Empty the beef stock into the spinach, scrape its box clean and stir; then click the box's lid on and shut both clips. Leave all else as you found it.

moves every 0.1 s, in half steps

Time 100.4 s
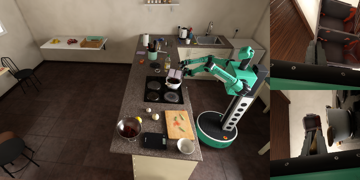C541 R654788708429490431494599491009e786781751 L636759643410463477476586454002e699714589

R501498494
hold
hold
R502496499500500502500
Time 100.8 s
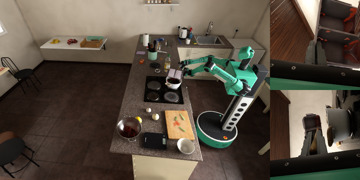C541 R654788707429490431494599491009e786781751 L636759643410463477476586454002e699714589

hold
hold
R501498496
hold
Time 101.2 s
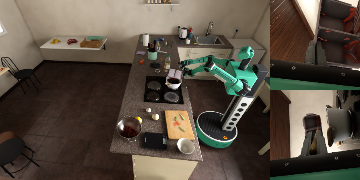C541 R654788707429489431493599491009e786781750 L636759643410463477476586454002e699714589

hold
R520478478504500499500
R537460456507500496500
R548448446509500496500
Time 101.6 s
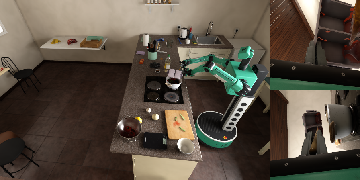C541 R658783702428493431495600494009e789778752 L636759643410463477476586454002e699714589

R543450442509500496500
R516458434507500498500
R488468423507500498500
R471472417507500498500
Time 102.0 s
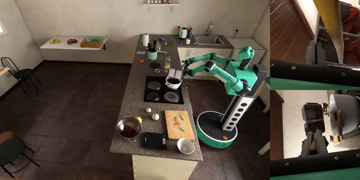C541 R659775688427498431497600500009e790773753 L636759643410463477476586454002e699714589

R470472419507498496500e442470492
R480470438512496495500e450446496
R492472463516496492500e467424502
R502476484516496492500e479434501
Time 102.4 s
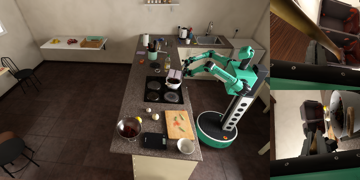C541 R655770679427507432501600508009e782762753 L636759642411462476477585453002e699714589

R504482499516496492500
R504486507517496490500
R506490510517496490500
R505492512519498490500
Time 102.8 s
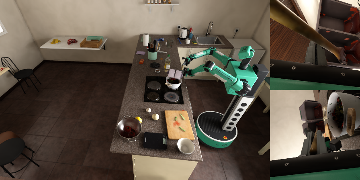C541 R656766681428517432506598518009e782751754 L636760643410463476477586454002e698714590

R505492512519498490500
R503494511519498490500
R505498514519500490500
R508520518512500493500
